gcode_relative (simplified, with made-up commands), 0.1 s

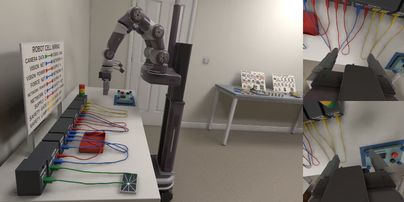R 401 12 1002, 3 1 -100, 0 -100 -1, 94. L 387 307 1004, 0 0 -100, 1 -100 0, 94. Base. Camera 306 1473 1322, -17 -94 -29, -98 14 12

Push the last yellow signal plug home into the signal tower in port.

T1 G91 G1 X-0.5 Y-0.8 Z0.9
